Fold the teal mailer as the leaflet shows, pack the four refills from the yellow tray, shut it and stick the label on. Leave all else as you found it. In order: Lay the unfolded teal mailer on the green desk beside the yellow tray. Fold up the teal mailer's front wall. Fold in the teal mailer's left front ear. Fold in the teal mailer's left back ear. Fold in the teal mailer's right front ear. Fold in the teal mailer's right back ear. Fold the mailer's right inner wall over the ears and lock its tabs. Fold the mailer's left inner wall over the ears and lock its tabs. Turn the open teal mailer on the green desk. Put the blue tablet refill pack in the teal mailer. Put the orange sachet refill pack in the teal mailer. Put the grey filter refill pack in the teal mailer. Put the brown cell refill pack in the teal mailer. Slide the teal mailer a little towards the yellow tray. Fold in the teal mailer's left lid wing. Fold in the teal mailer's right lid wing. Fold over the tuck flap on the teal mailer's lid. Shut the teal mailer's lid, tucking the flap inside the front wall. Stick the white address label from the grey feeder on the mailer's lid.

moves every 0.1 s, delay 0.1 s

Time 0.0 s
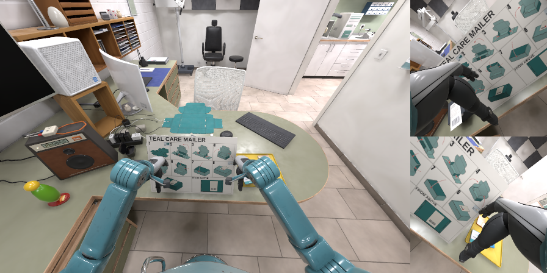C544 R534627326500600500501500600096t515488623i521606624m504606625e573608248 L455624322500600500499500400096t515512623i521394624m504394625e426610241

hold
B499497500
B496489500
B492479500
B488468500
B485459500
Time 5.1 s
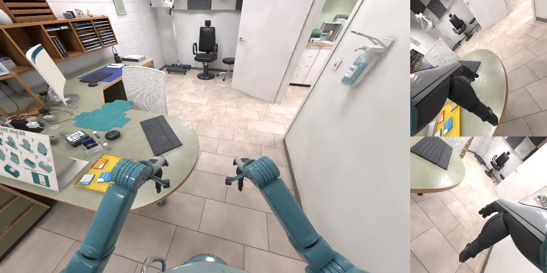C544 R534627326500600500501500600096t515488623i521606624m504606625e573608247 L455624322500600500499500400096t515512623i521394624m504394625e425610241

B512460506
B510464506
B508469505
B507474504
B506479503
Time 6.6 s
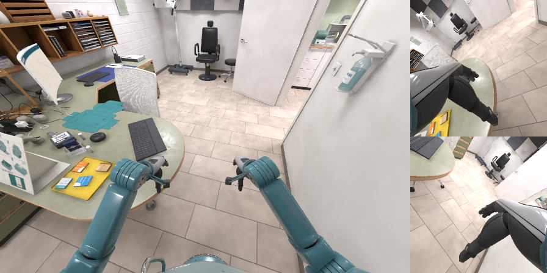C544 R534627326500600500501500600096t515488623i521606624m504606625e573608248 L455624322500600500499500400096t515512623i521394624m504394625e426610241

B530479510
B534477511
B537475512
B541473513
B544471514
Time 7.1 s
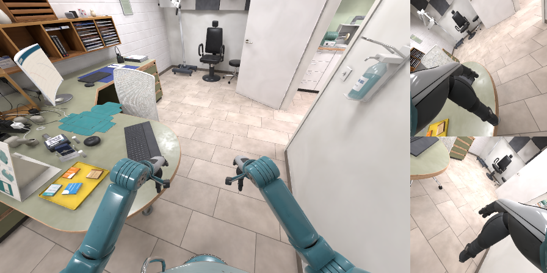C544 R534627326500600500501500600096t515488623i521606624m504606625e573608248 L455624322500600500499500400096t515512623i521394624m504394625e426610241

B547469515
B549467516
B552465516
B554464517
B557463518
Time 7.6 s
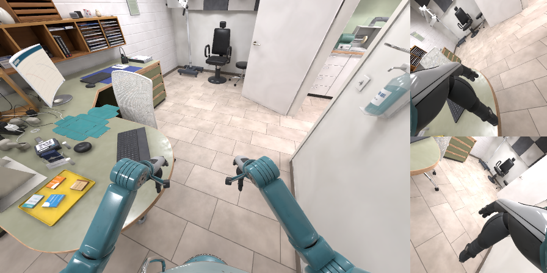C544 R534627326500600500501500600096t515488623i521606624m504606625e573608248 L455624322500600500499500400096t515512623i521394624m504394625e426610241

B558462519
B559460519
B560460519
B562459519
B562459519
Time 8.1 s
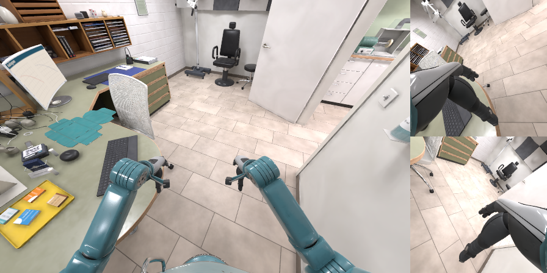C544 R534627326500600500501500600096t515488623i521606624m504606625e573608248 L455624322500600500499500400096t515512623i521394624m504394625e426610241

B562459520
B562459520
B562459520
B561460519
B560461519
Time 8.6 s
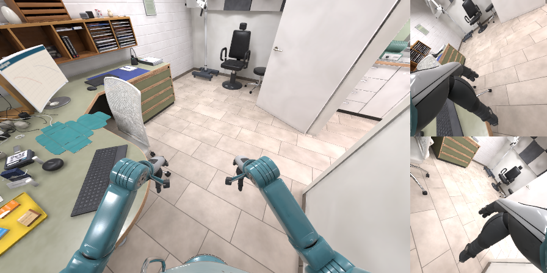C544 R534627326500600500501500600096t515488623i521606624m504606625e573608248 L455624322500600500499500400096t515512623i521394624m504394625e425610241

B558461518
B556462518
B555464518
B553465517
B550466516
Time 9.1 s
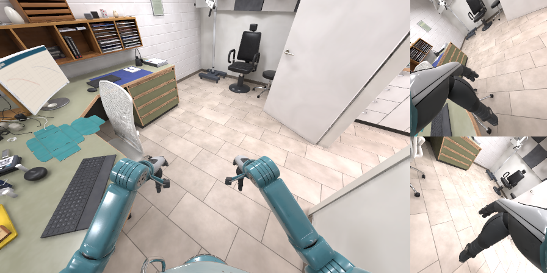C544 R534627326500600500501500600096t515488623i521606624m504606625e573608248 L455624322500600500499500400096t515512623i521394624m504394625e426610241

B548468515
B545470514
B542472513
B538475512
B534477511
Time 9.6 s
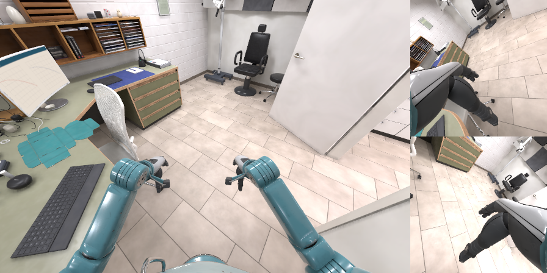C544 R534627326500600500501500600096t515488623i521606624m504606625e573608247 L455624322500600500499500400096t515512623i521394624m504394625e425610241

B531479510
B527482509
B523484508
B519487506
B515490505
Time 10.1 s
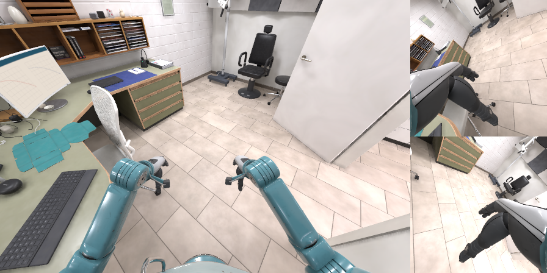C544 R534627326500600500501500600096t515488623i521606624m504606625e573608248 L455624322500600500499500400096t515512623i521394624m504394625e426610241

B511493503
B507495502
hold
B502498502
B506497504
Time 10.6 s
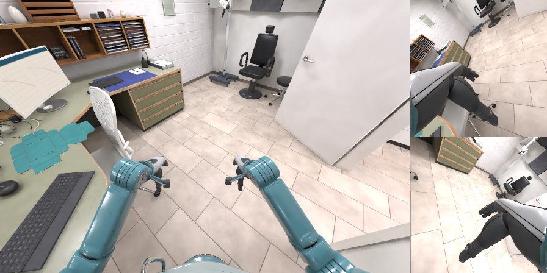C544 R534627326500600500501500600096t515488623i521606624m504606625e573608248 L455624322500600500499500400096t515512623i521394624m504394625e426610241

B511494507
B515491509
B519488512
B523486515
B528485517
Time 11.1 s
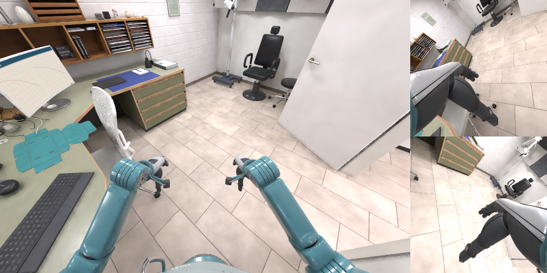C544 R534627326500600500501500600096t515488623i521606624m504606625e573608248 L455624322500600500499500400096t515512623i521394624m504394625e426610241

B531483519
B535480522
B538478525
B542476527
B545475528
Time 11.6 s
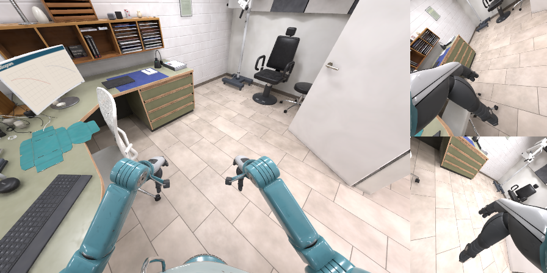C544 R534627326500600500501500600096t515488623i521606624m504606625e573608248 L455624322500600500499500400096t515512623i521394624m504394625e426610241

B548473530
B551472532
B553470534
B555469535
B558468536
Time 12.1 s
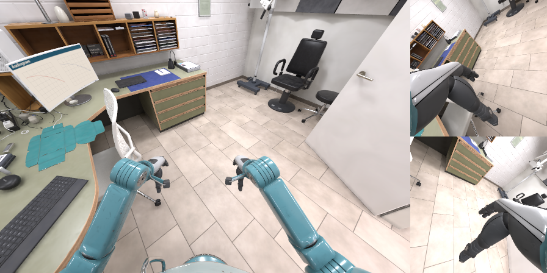C544 R534627326500600500501500600096t515488623i521606624m504606625e573608248 L455624322500600500499500400096t515512623i521394624m504394625e426610241

B560467537
B562466539
B563465540
B564465540
B565465540
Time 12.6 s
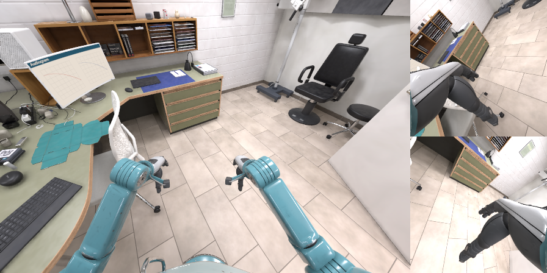C544 R534627326500600500501500600096t515488623i521606624m504606625e573608248 L455624322500600500499500400096t515512623i521394624m504394625e425610241

B565464541
B565464541
B565464541
B565465541
B565465541
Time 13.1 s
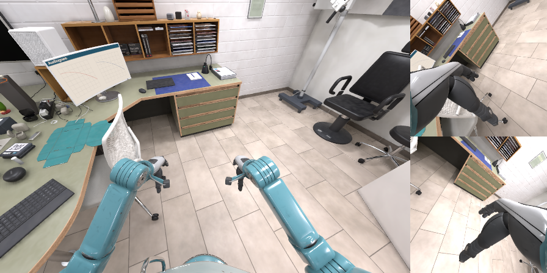C544 R534627326500600500501500600096t515488623i521606624m504606625e573608248 L455624322500600500499500400096t515512623i521394624m504394625e425610241

B564465540
B562465539
B560466538
B559468537
B557469536
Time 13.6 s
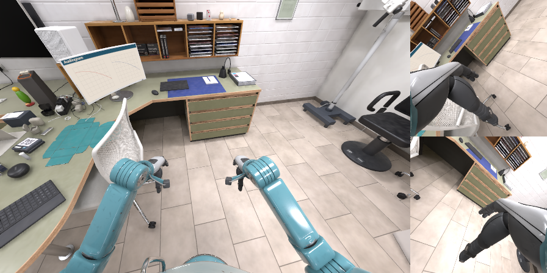C544 R534627326500600500501500600096t515488623i521606624m504606625e573608248 L455624322500600500499500400096t515512623i521394624m504394625e425610241

B555470534
B552471533
B549472531
B546474529
B543476527
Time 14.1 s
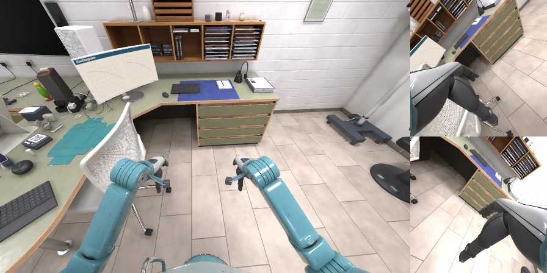C544 R534627326500600500501500600096t515488623i521606624m504606625e573608248 L455624322500600500499500400096t515512623i521394624m504394625e425610241

B540477526
B537479523
B533481521
B529483518
B525486516
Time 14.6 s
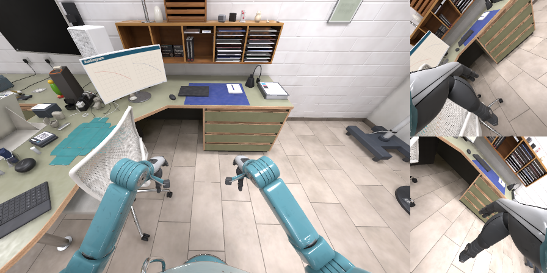C544 R534627326500600500501500600096t515488623i521606624m504606625e573608248 L455624322500600500499500400096t515512623i521394624m504394625e426610241

B521488513
B516490511
B512492508
B509495506
hold
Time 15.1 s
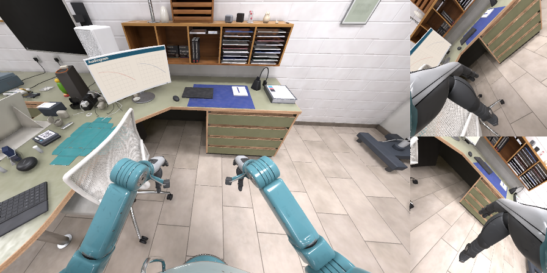C544 R534627326500600500501500600096t515488623i521606624m504606625e573608248 L455624322500600500499500400096t515512623i521394624m504394625e425610241

B502499501
B505497502
B510495505
B516492508
B521490511
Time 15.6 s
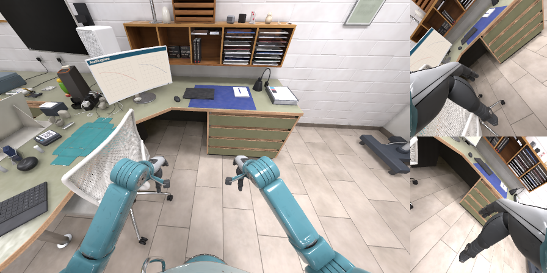C544 R534627326500600500501500600096t515488623i521606624m504606625e573608248 L455624322500600500499500400096t515512623i521394624m504394625e426610241

B526487513
B530485515
B535483518
B539481520
B543479522
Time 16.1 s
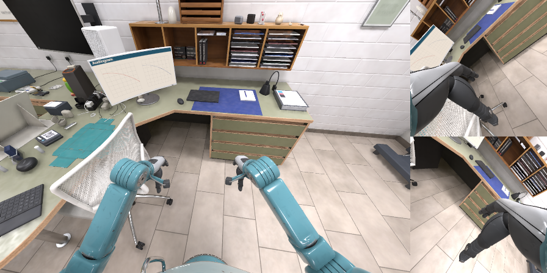C544 R534627326500600500501500600096t515488623i521606624m504606625e573608248 L455624322500600500499500400096t515512623i521394624m504394625e426610241

B547477524
B551475526
B554474527
B557473529
B559472530
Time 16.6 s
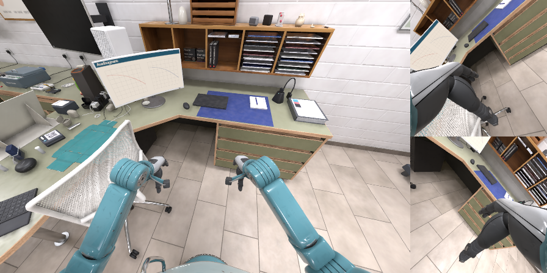C544 R534627326500600500501500600096t515488623i521606624m504606625e573608248 L455624322500600500499500400096t515512623i521394624m504394625e426610241

B561471531
B563470532
B565469533
B566468534
B567468534
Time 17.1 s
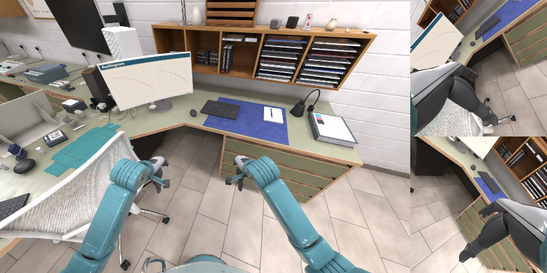C544 R534627326500600500501500600096t515488623i521606624m504606625e573608248 L455624322500600500499500400096t515512623i521394624m504394625e426610241

B567469534
B566469533
B565469533
B565469533
B564470532
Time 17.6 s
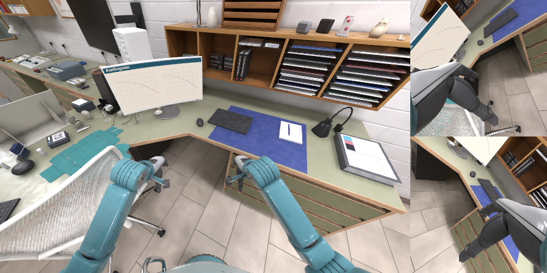C544 R534627326500600500501500600096t515488623i521606624m504606625e573608248 L455624322500600500499500400096t515512623i521394624m504394625e425610241

B562471531
B559472530
B556473529
B553474527
B550475526
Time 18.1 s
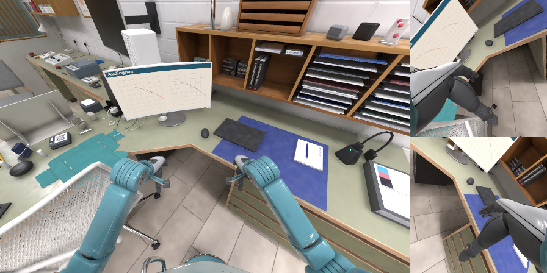C544 R534627326500600500501500600096t515488623i521606624m504606625e573608248 L455624322500600500499500400096t515512623i521394624m504394625e426610241

B547477524
B543479522
B539481520
B535483518
B530485515
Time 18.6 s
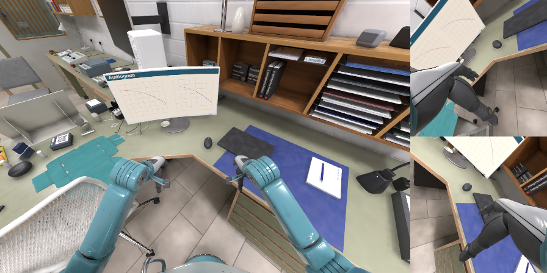C544 R534627326500600500501500600096t515488623i521606624m504606625e573608248 L455624322500600500499500400096t515512623i521394624m504394625e426610241

B525487513
B520490510
B515493508
B510495505
B506497503
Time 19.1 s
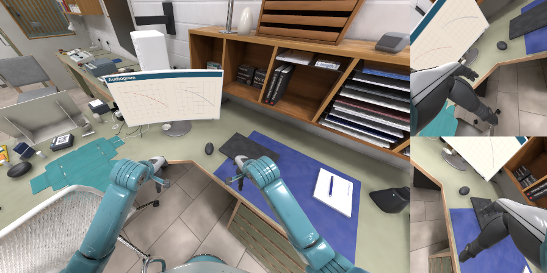C544 R534627326500600500501500600096t515488623i521606624m504606625e573608247 L455624322500600500499500400096t515512623i521394624m504394625e426610241

hold
hold
hold
B505499500
B517498500
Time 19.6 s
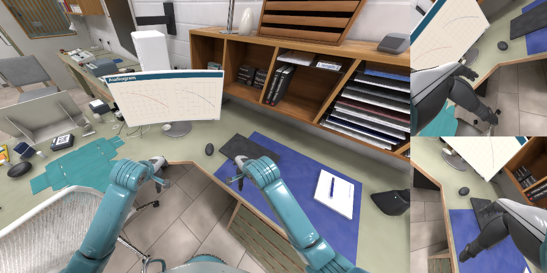C544 R534627326500600500501500600096t515488623i521606624m504606625e573608248 L455624322500600500499500400096t515512623i521394624m504394625e426610241

B531496500
B544494500
B553493499
B557493499
B554493499
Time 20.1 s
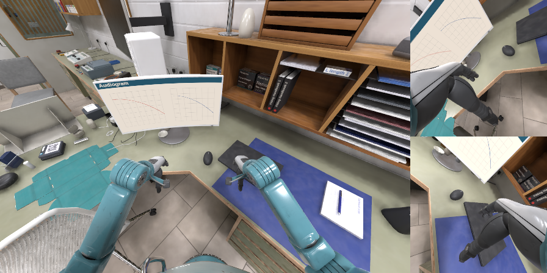C544 R534627326500600500501500600096t515488623i521606624m504606625e573608248 L455624322500600500499500400096t515512623i521394624m504394625e426610241

B547494500
B535495500
B521497500
hold
hold
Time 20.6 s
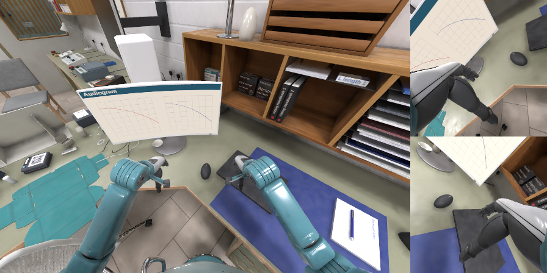C544 R534627326500600500501500600096t515488623i521606624m504606625e573608247 L455624322500600500499500400096t515512623i521394624m504394625e426610240

hold
hold
hold
hold
hold
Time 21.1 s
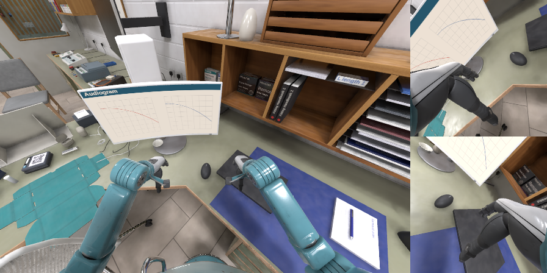C544 R534627326500600500501500600096t515488623i521606624m504606625e573608248 L455624322500600500499500400096t515512623i521394624m504394625e426610241

R500501500 L500501500
R500507500e495509498 L500507500e502507499
R500516500e490519496 L500516500e504517499
R500524500e489526495 L500524500e505523499
R500528500e490526494 L500528500e505524497
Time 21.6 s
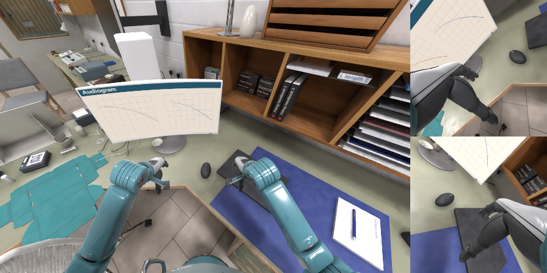C544 R534628324500600500501500600096t515488623i521606624m504606625e570609245 L455625321500600500499500400096t515512623i521394624m504394625e427610239

R500527500e491525495 L500527500e504523497
R500523500500500500500e493524497 L500523500500500500500e503523499
R500520500e493524499 L500521500e503522501
R500520500e492524498 L500520500e504523500
R500517500e491524499 L500516500e505523502
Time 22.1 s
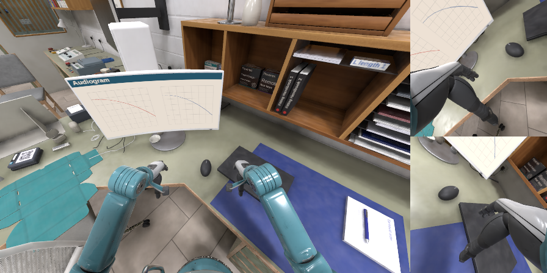C544 R534629321500600500501500600096t515488623i521606624m504606625e566611239 L455626317500600500499500400096t515512623i521394624m504394625e429611234

R500509500e490518500 L500509500e505518503
R500502500e493508500 L500502500
hold
hold
hold
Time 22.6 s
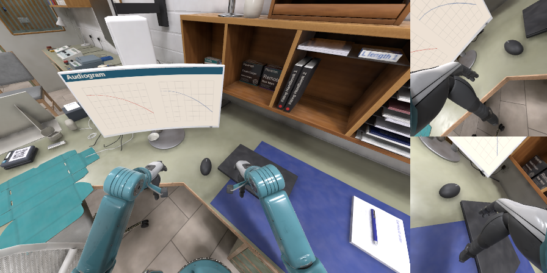C544 R534627319500600500501500600096t515488623i521606624m504606625e563611238 L455623316500600500499500400096t515512623i521394624m504394625e430611234

hold
hold
L497502501500501503500
L491504502500503507500e501500501
L485506503499506511500e503501500
L480508503498508515500e502500501
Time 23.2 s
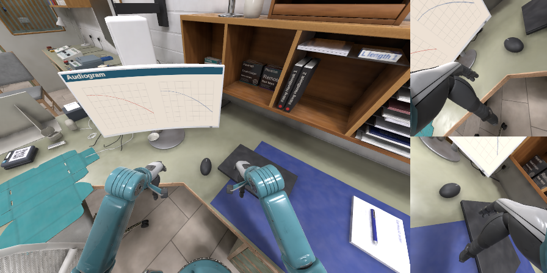C544 R534627319500600500501500600096t515488623i521606624m504606625e564611237 L452625316493600500496499400096t515512623i521394624m504394625e430611234

L474510504497509519500e501500502
L468511504495511522500e502500502
L464511503492513525500e502500503
L461510501490515528500e502500503
L458508500488517530500e502500503
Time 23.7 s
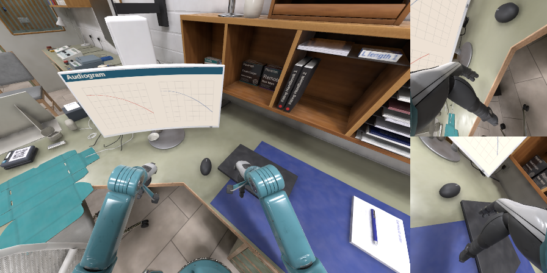C544 R534627319500600500501500600096t515488623i521606624m504606625e563611237 L434630318455589496479485404096t515512623i521394624m504394625e431611235

L456506499484518531500e503500503
L455504497481518531500e503500504
L457503496479518530500e502500503
L459501495476518529500e502500503
L462498494474518527500e503500503
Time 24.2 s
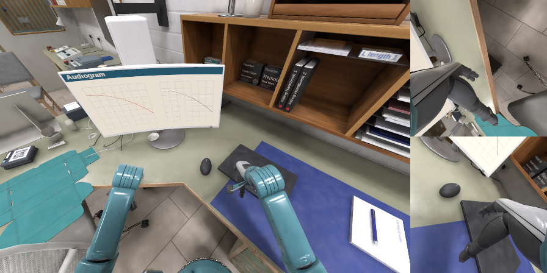C544 R534627319500600500501500600096t515488623i521606624m504606625e564611237 L410631316414551495470441425096t515512623i521394624m504394625e432611237

L466497494473517525500e503500503
L470497495473516522500e502500503
L473497495474514519500e502500503
L478496495476512516500e502500502
L482496496478510513500e502500502
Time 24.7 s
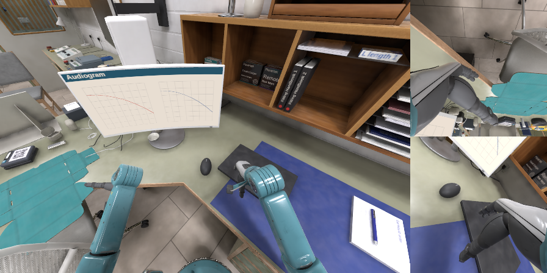C544 R534627319500600500501500600096t515488623i521606624m504606625e564611237 L392628314401512507486405471096t515512623i521394624m504394625e433611238

L486497497481508511500e502500502
L489498498485506508500e501500502
L493499499490504505500e501500501
L496500499494502503500
hold
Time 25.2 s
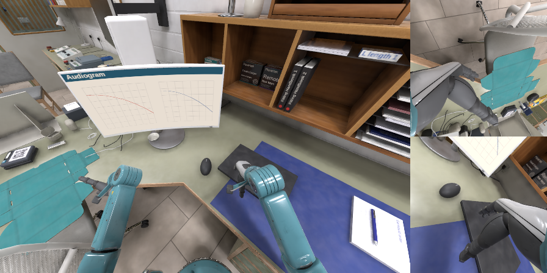C544 R534627319500600500501500600096t515488623i521606624m504606625e563611237 L386626313402500517499400499096t515512623i521394624m504394625e433611239

hold
L500502500m500501500
L499516499t500494501i500506501m500506500e490500496
L497531497500501500500t500489501i500511501m500512500e480499493
L494539496t500489501i500512501m500512500e475497494
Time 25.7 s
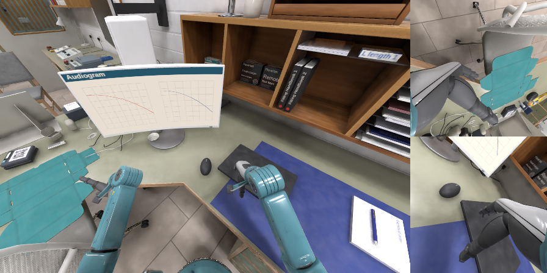C544 R534627319500600500501500600096t515488623i521606624m504606625e563611237 L386630312402500518500400500096t515509624i521398625m504397625e429611237

L492539497501501499500t500487500i500512500m500512500e476496497
L489538499t500488500i500511500m500512500e484497501
L486534501t500488500i500511500m500512500
L480521503t500487500i500511500m500512500
L475507505t500489500i500512500m500512500
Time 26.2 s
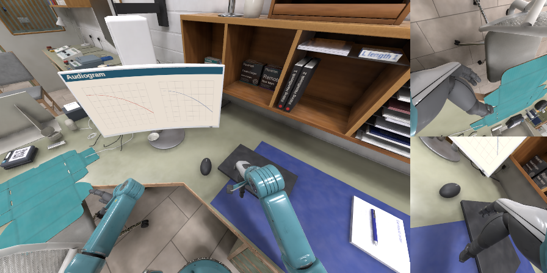C544 R534627319500600500501500600096t515488623i521606624m504606625e563611237 L380649312402500519500400499059t515490624i521417626m504417625e422609238

L473500505t500490500i500512500m500512500
L475500505t500491500i500513500m500512500
L479500504t500491500i500508500m500511500
L484500503t500497500i500506500m500505500
L490500502t500496500i500506500m500505500
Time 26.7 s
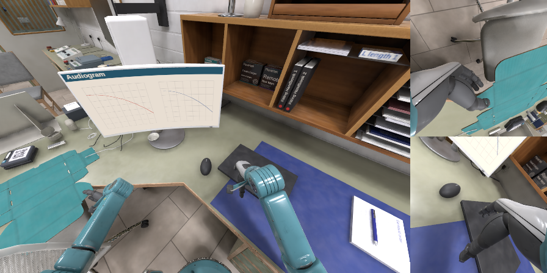C544 R534627319500600500501500600096t515488623i521606624m504606625e563611237 L368650314402500519500400499027t515476625i521434626m504434625e416607241

L494500501t500496500i500506500m500505500
Lt500495500i500506500m500505500
Lt500495500i500507500m500506500
Lt500495500i500506500m500506500
Lt500495500i500507500m500506500
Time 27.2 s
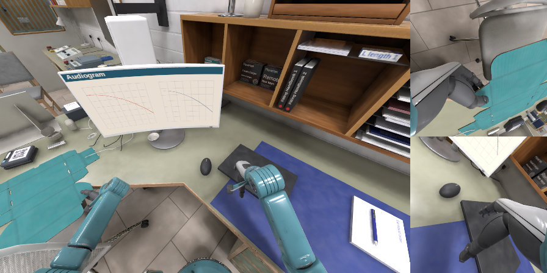C544 R534627319500600500501500600096t515488623i521606624m504606625e563611237 L365650315402500519500400499013t515470625i521442626m504441626e415607241

Lt500495500i500506500m500506500
Lt500495500m500505500
Lt500494500i500503499
Lt500494499
Lt500494498i499507498m500503498
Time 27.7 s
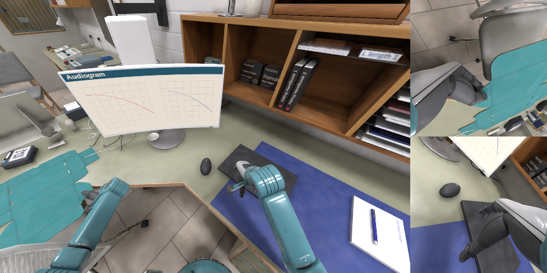C544 R534627319500600500501500600096t515488623i521606624m504606625e563611237 L365650315402500519500400499001t516464625i521448626m504448626e415607241

R500498500 L500497500t501484494i499513495m500507496
R500494500e497494498 L500494501t503476489i498520491m501510494e499493501
R500489500e496489497 L500490501t503474488e498487501
R500486500501500500500e497485497 L500486500t503473488i497519491m501510495e498483501
R500484500e498483497 L500483500e499481500
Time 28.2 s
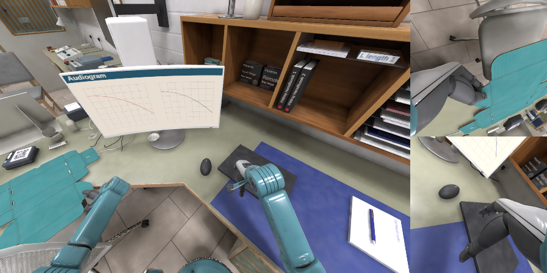C544 R534626320500600500501500600096t515488623i521606624m504606625e562610238 L365650316402500519500400499000t516462624i521450625m505449625e414606242

R500480500e497479498 L500479500e499478500
R500476499e497477500 L500476500m499509495e498476500
R500473499e497477501 L500473500e497476499
R500474500e497478501 L500474500e498477500
R500478501e498478500 L500478500e499477500
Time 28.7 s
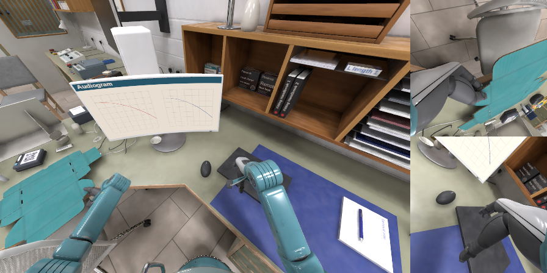C544 R534625324500600501501499600096t515488623i521606624m504606625e561610241 L365648319402500519500400499000t515463624i521451625m503450625e413605245

R500479500e498478500 L500478500e500477501
R500478500e498478499 L500477501e500477501
R500480500e499478499 L500479500e500477501
R500480500e499478499 L500480500e500477500
R500478500e499478499 L500479500e499477500
